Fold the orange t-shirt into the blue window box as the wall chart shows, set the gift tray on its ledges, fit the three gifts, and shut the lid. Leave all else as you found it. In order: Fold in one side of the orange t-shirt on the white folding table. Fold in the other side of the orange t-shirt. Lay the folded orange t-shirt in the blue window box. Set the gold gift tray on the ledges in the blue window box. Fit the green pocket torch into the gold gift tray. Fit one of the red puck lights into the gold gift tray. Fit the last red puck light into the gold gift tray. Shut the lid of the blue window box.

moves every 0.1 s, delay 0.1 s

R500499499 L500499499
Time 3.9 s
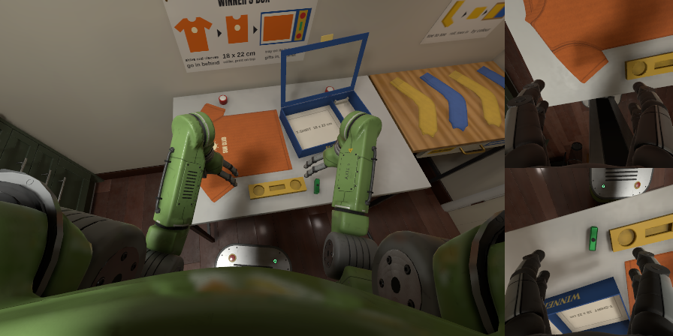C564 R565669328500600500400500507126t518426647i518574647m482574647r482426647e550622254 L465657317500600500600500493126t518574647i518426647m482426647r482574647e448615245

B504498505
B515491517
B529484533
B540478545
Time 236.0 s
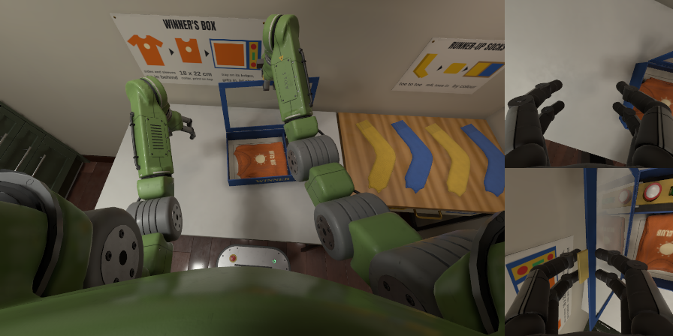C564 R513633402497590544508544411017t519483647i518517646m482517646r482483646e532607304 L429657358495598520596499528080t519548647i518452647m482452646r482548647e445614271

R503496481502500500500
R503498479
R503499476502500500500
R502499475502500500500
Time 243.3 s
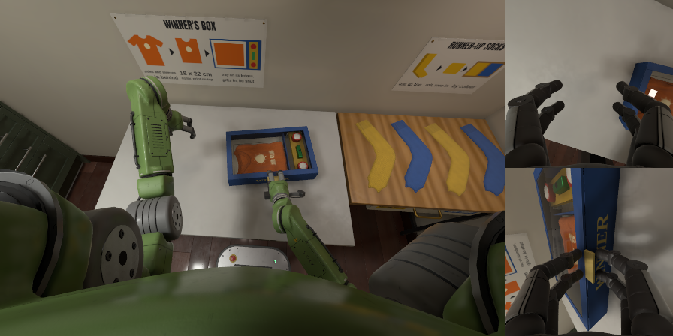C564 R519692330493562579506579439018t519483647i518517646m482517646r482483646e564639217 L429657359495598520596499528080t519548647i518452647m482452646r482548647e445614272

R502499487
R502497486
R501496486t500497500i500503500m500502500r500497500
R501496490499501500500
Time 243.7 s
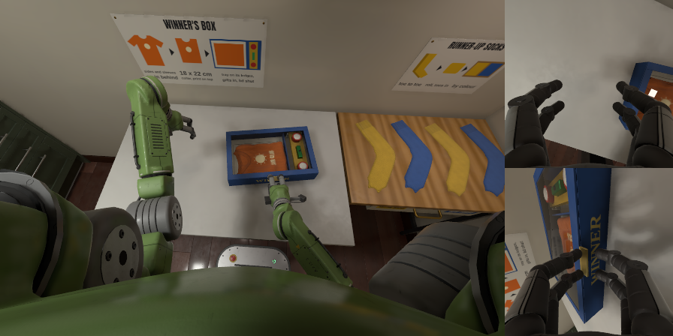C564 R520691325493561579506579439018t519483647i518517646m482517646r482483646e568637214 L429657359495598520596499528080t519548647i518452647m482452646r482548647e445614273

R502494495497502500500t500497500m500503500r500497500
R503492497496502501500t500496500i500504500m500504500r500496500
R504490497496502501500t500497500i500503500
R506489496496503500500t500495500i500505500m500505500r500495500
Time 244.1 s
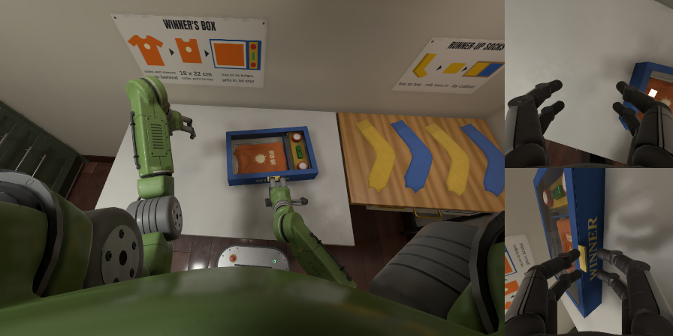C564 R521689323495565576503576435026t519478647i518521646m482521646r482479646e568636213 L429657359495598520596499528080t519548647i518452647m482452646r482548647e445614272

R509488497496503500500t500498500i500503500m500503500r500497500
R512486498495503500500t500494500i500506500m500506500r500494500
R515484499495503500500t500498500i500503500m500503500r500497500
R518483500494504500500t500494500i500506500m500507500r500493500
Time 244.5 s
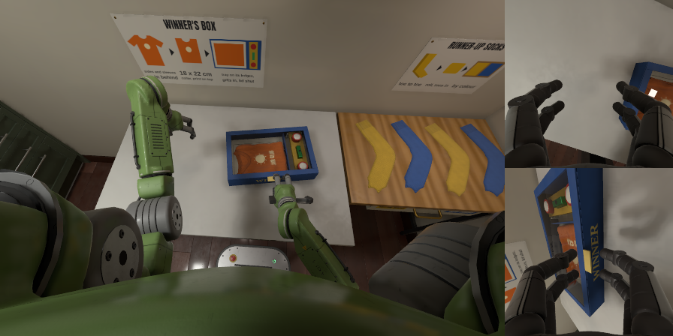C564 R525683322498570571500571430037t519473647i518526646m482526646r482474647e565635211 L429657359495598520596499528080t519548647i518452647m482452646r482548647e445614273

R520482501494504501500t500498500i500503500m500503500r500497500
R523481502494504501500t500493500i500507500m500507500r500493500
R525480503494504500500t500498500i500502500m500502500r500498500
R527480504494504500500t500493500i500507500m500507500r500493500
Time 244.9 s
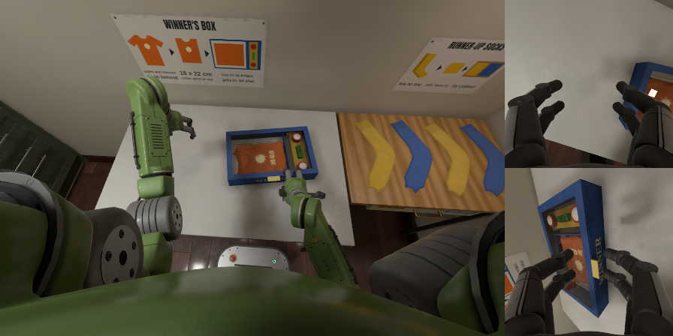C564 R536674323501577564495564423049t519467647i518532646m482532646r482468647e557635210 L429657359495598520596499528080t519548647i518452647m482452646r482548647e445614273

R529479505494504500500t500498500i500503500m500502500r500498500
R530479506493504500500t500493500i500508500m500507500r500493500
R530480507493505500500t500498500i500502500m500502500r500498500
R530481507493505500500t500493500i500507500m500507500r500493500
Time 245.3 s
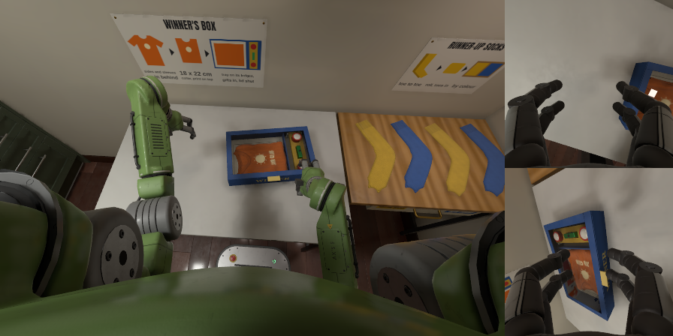C564 R547667325503582557490557418058t519463647i518537647m482537646r482463647e548636217 L429657359495598520596499528080t519548647i518452647m482452646r482548647e445614273

R529481507494504500500t500498500i500502500m500503500r500497500
R528482507494504500500t500493500i500507500m500508500r500492500
R526482507494504500500t500498500i500502500m500503500r500497500
R524484507494504500500t500493500i500507500m500507500r500493500
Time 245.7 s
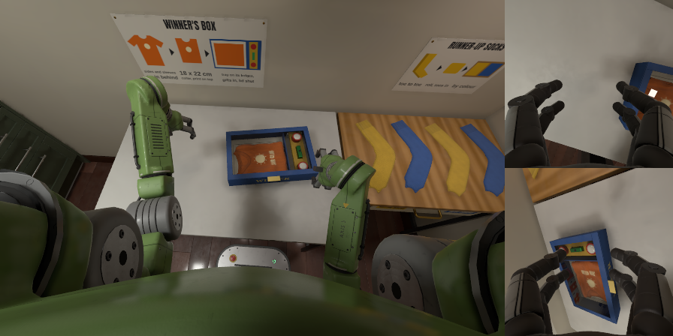C564 R560659328506587548485549414069t519457647i518542647m482543646r482457647e546637231 L429657359495598520596499528080t519548647i518452647m482452646r482548647e445614272

R522486507494504500500t500498500i500503500m500502500r500498500
R519487507494503500500t500493500i500508500m500507500r500493500
R517488506495503500500t500498500i500503500m500503500r500497500
R514490505496503500500t500493500i500507500m500508500r500492500
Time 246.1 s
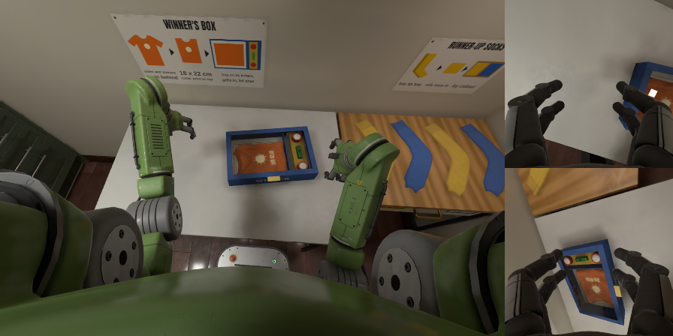C564 R569653331508591540480541411080t519452647i518548647m482548646r482452647e548634243 L429657359495598520596499528080t519548647i518452647m482452646r482548647e445614272

R512492505496503500500t500498500i500502500m500502500r500498500
R510493504496502500500t500493500i500507500m500507500r500493500
R507494503497502500500t500494500i500506500m500506500r500494500
R504497501i500506500
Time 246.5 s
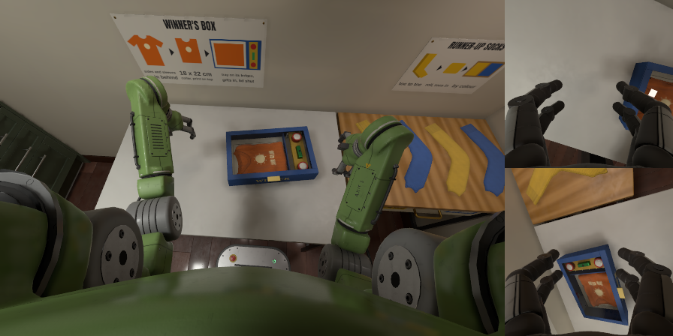C564 R574650334509594534476535409092t519446647i518554647m482554647r482446647e550631250 L429657359495598520596499528080t519548647i518452647m482452646r482548647e445614272

R501499500
hold
hold
hold
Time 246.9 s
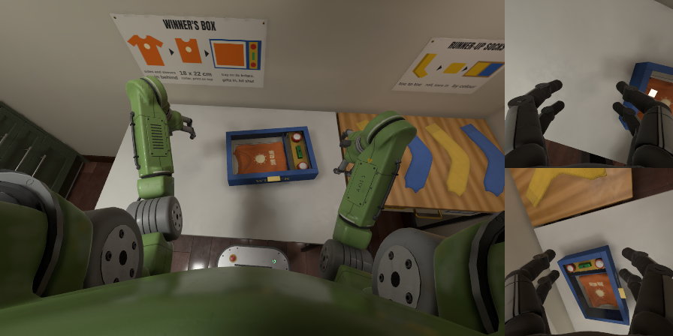C564 R575649334509594533476535409099t519442647i518558647m482557647r482443647e550631250 L429657359495598520596499528080t519548647i518452647m482452646r482548647e445614272

hold
hold
hold
hold
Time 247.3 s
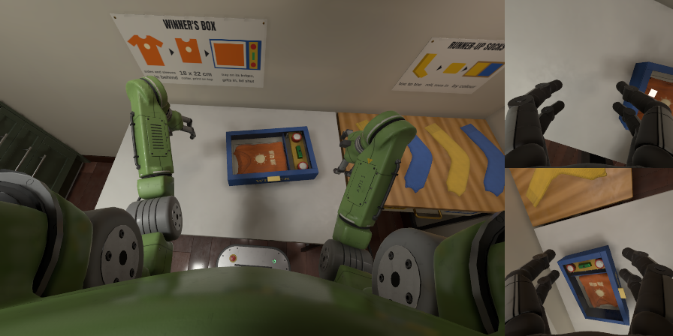C564 R575649334509594533476535409099t519442647i518558647m482558647r482443647e550631250 L429657359495598520596499528080t519548647i518452647m482452646r482548647e445614272

hold
hold
hold
hold
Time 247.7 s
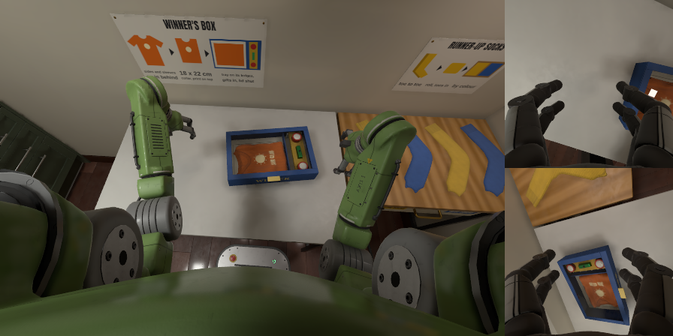C564 R574649334509594533476535409099t519442647i518558647m482558647r482443647e550631250 L429657359495598520596499528080t519548647i518452647m482452646r482548647e445614272

done
